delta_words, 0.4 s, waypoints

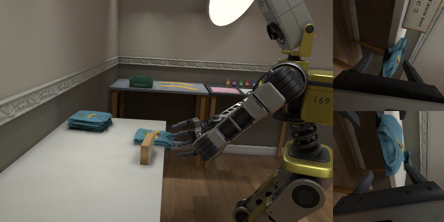R 79 472 1265, -94 31 -13, -31 -95 -4, 89. L 77 470 1142, -93 32 19, -31 -95 6, 85. Base. Camera 1255, 2 27 96, 100 -6 0

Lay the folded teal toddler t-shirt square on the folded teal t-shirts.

R left 57 up 1 near 7 tipaway 0 L left 57 away 7 ccw 2 B500500500
